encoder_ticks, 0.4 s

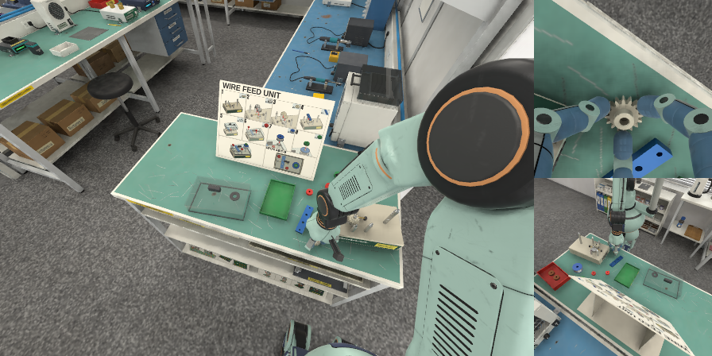R joints -24 29 129 -10 15 -60, 321 155 838, 0 1 -100, -6 100 1, 30, tips 0 -22 148, 20 11 147, -21 12 147. Torso joints 284. Base. Camera 41 232 1525, 55 18 -82, 31 -95 0
1776,2377,3519,1930,2220,1367,30,0,-22,148,20,11,147,-21,12,147,284,0,0,2048

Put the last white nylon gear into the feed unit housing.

1775,2359,3521,1940,2236,1357,6,0,-15,144,12,7,143,-12,7,143,284,0,0,2048
